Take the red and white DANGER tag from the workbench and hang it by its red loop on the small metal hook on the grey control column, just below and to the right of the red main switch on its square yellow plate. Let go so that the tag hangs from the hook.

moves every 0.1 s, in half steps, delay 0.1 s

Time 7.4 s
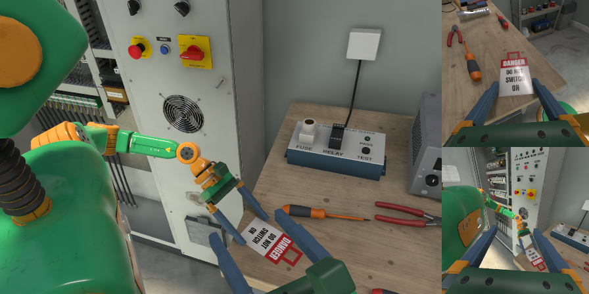C539 R503589314460519590592509539080e500615242 L507665364560562450436501424074e424614399

L448502523500472503500
L461502518500478503500
L473500511500486500500
L484500502
hold
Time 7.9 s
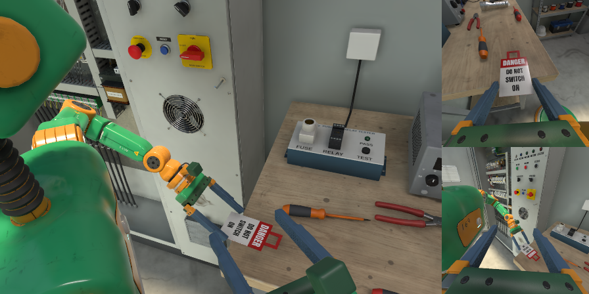C539 R504589314460519590592509539080e500615242 L496665369569562463453501412074e412602402

L499498499
hold
L499500499500500500510
L499500499
hold
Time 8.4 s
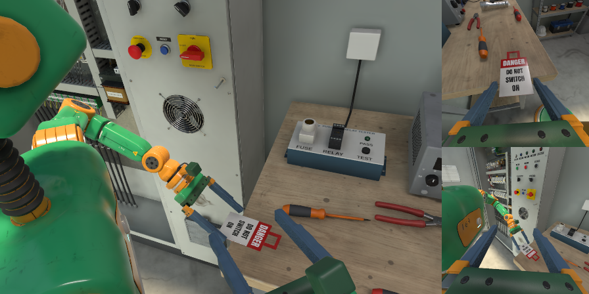C539 R504589314460519590592509539080e500615242 L496665369569563463453501412080e412601402

hold
L497502500
L493508502500498500500
L487512505
L489512503
L496508502
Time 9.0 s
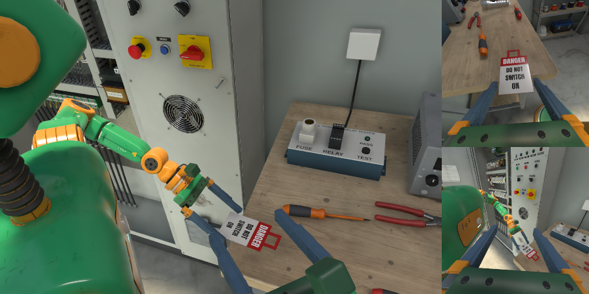C539 R504589314460519590592509539080e500615242 L494666370569563464453501412080e411601402

L497504500
hold
hold
L499500499500500500495
hold
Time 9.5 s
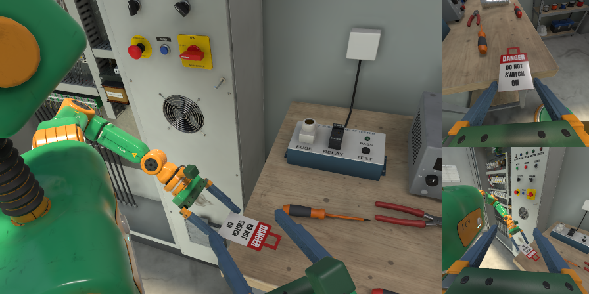C539 R504589314460519590592509539080e500615242 L494667370569563464453501412080e411601402

hold
L499500499500500500495
hold
L499500499500500500495
L499498499
L499484499500500500504
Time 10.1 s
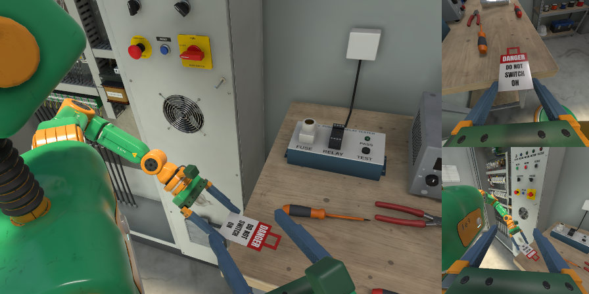C539 R504589314460519590592509539080e500615242 L494667370569563464453500412074e412601402

L501470496
L517466485
L533466477
L532462481
L520462488
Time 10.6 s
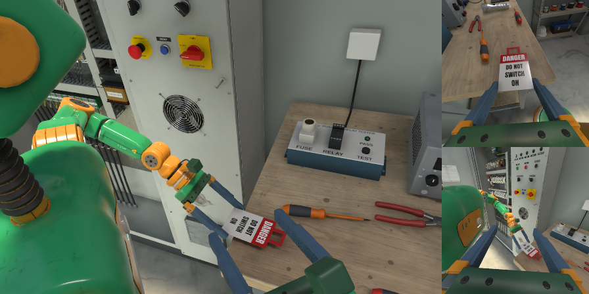C539 R504589314460519590592509539080e500615242 L499660368569563464454500411074e412602402

L507476493
hold
hold
hold
hold
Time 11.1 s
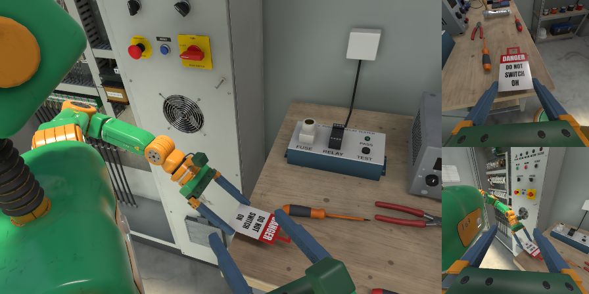C539 R504589314460519590592509539080e500615242 L501656367569563464454500411074e413602402

hold
hold
L499500499
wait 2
L503490508497498492500
L512478522495496482500
L516470535494488472500
L518468545495482465500
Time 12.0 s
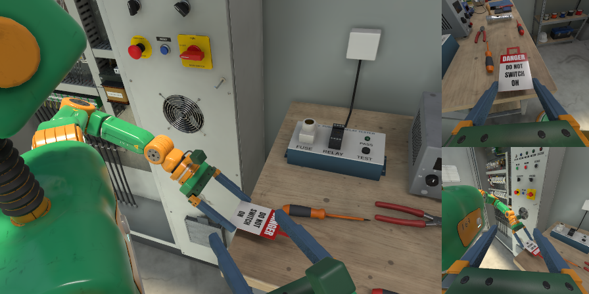C539 R504589314460519590592509539080e500615242 L502653369573557464455501411074e412599403

L515470548499476460500
L513472551503470459500e474528481
L507476554506464459500
L500480555508462463500
L497482552508462466500
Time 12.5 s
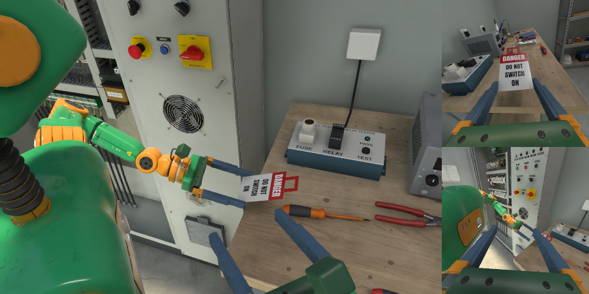C539 R504589314460519590592509539080e500615242 L506646382595527484479514403074e408601401

L491484553506460467500
L484486551505458469500
L479488549505458469500
L476490549504456470500
L471492547501456473500
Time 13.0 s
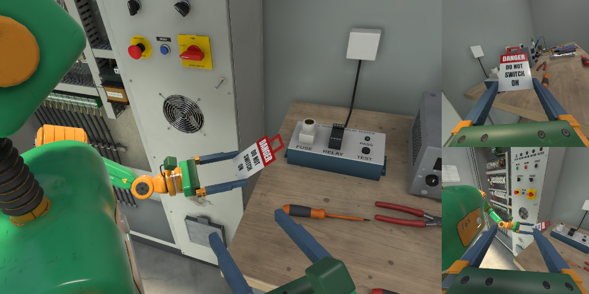C539 R504589314460519590592509539080e500615242 L503641397597495525526519405074e402618386

L467492546499456475500
L464490546501456473500
L463490545501456473500
L461490543502454474500
L460486539505454474500
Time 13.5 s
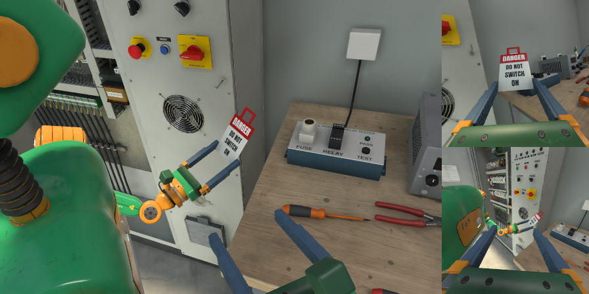C539 R504589314460519590592509539080e500615242 L494639409575473561565509424074e407630373

L460484536508454477500
L464484529510458484500
L468484522510462487500
L474486516510470490500
L479490513508478494500
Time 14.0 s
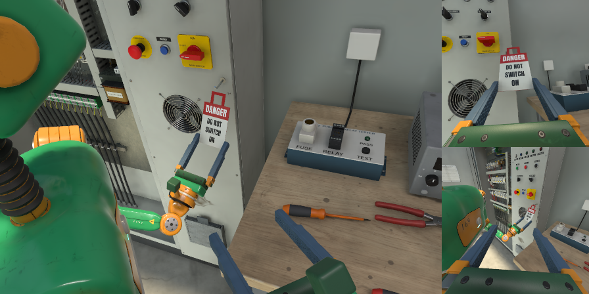C539 R504589314460519590592509539080e500615242 L485635417541457580589501455074e417636365

L488492510506486497500
L495492509501492499500
hold
L499498501
hold
